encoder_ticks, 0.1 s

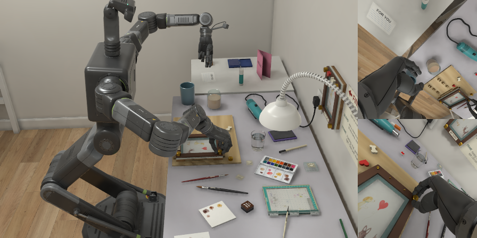R joints 91 51 -106 124 38 -63 79, 452 -152 53, -1 1 -100, 99 17 -1, 12, tips 15 33 124, 24 59 125, 6 60 125, -10 43 56, -22 41 51. L joints 116 79 -109 87 119 -91 91, 421 401 202, -9 -88 -47, -5 -46 88, 23, tips 15 -27 124, 24 -66 125, 6 -66 125, -10 -40 66, -21 -39 59. Torso joints 231. Base. Camera 381 -1607 1117, -5 85 -53, 100 3 -5
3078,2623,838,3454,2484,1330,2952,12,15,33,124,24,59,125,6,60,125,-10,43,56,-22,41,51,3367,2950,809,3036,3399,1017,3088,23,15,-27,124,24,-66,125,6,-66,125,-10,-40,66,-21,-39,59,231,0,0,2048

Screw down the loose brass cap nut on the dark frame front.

3035,2518,884,3438,2486,1050,3259,0,16,43,121,22,51,123,6,55,123,-10,43,56,-21,41,51,3366,2950,808,3036,3399,1019,3087,24,15,-27,124,24,-66,125,6,-66,125,-10,-40,66,-22,-39,59,232,0,0,2048
